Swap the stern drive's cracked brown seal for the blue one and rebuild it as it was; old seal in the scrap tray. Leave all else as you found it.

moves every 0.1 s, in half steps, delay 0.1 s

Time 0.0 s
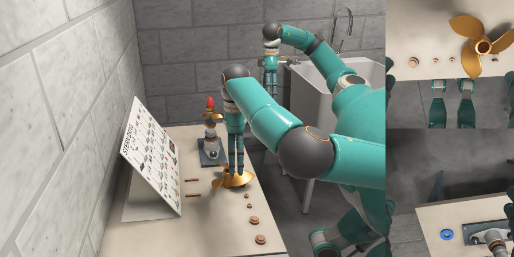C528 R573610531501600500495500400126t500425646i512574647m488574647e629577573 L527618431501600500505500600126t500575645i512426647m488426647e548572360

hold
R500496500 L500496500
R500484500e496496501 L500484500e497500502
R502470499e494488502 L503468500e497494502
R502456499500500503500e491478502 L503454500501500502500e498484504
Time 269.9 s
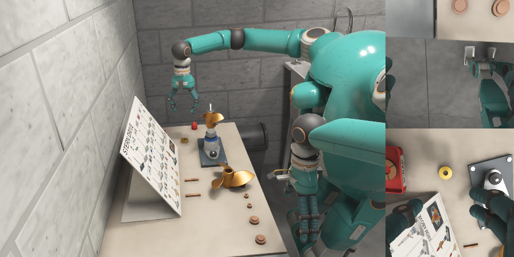C528 R488623522501600500599499487053t500461646i512531647m488531647e545564570 L560633387501600500495500600126t500575645i512426647m488426647e602556328

R492568506501484502500t500502499i500496499
R495566504500484500500t500503500i500499500
R498566501498484501500t500502500i500498500m500499500
R500562500500486503500t500507499i500496499m500496499
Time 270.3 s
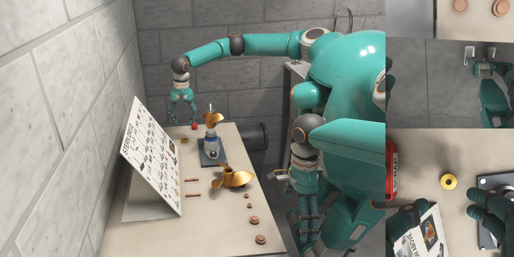C528 R487637523500600500600500500043t500467645i512528646m488528646e545571569 L560633387501600500495500600126t500575645i512426647m488426647e602556328

R500552500500488500500t500501500i500499500m500499500
R500534500500492500500t500501500i500502500m500501500
hold
hold
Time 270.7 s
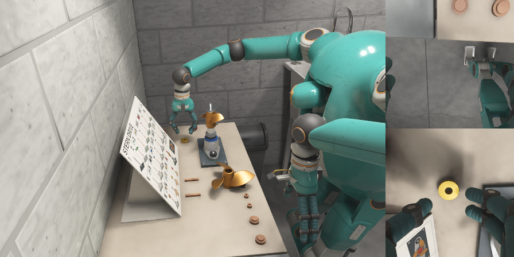C528 R487647523500600499600500507039t500471645i512527646m488527646e545576569 L560633387501600500495500600126t500575645i512426647m488426647e602556328

hold
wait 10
R496510501
R494520502502502499500
R497534502
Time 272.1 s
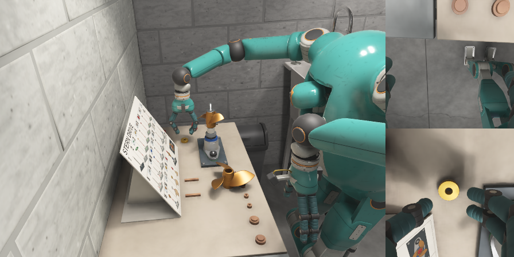C528 R486648523500600499600500507040t500471645i512528646m488528646e545577568 L560633387501600500495500600126t500575645i512426647m488426647e602556328

R497540502
R498538501
R499528498
R500516500
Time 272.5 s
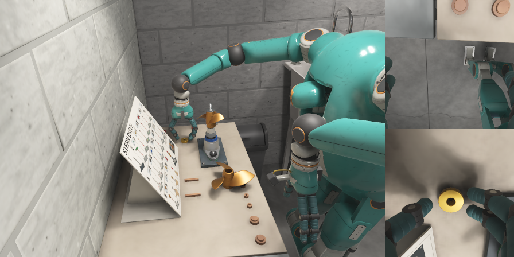C528 R486655523501600500600499506040t500471645i512528646m488528646e544581566 L560633387501600500495500600126t500575645i512426647m488426647e602556328

hold
hold
hold
Rt500505500i500495500m500496500
hold
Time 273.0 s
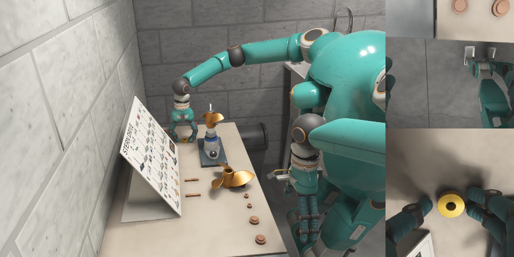C528 R486657523500600500600500506040t500471645i512528646m488527646e544582566 L560633387501600500495500600126t500575645i512426647m488426647e602556328

Rt500505500m500496500
Rt500505500i500496500m500496500
Rt500504500i500496500m500496500
Rt500505500i500496500m500496500
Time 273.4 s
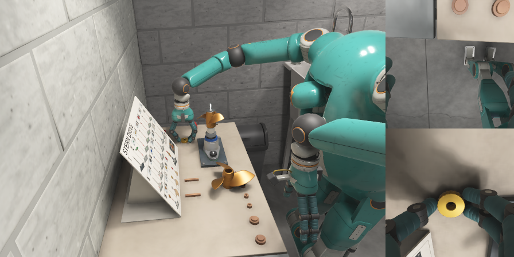C528 R486657523500600500600500506028t500478645i512522646m488523646e544582566 L560633387501600500495500600126t500575645i512426647m488426647e602556328

Rt500499500i500496500m500501500
Rt500501500i500500501m500499500
Rt500509497i500495498m500494498
Rt500517494i500489496m500488496
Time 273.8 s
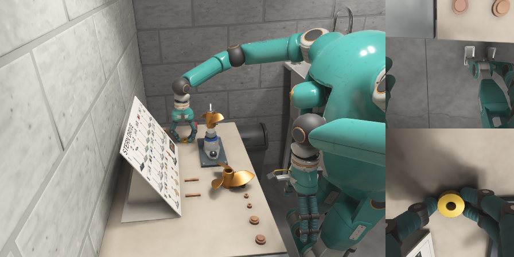C528 R486657523500600500600500506027t500478646i512521647m488522647e544582566 L560633387501600500495500600126t500575645i512426647m488426647e602556328

Rm500488496
Ri500489496m500488496
hold
hold
